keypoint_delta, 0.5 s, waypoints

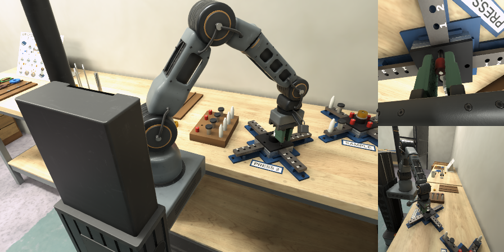R 303 519 717, -1 100 -1, -94 -1 -33, 15. Base. Camera 1465, -3 54 84, 100 5 0

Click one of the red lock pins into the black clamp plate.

R500510500494500498505501502 B500500500
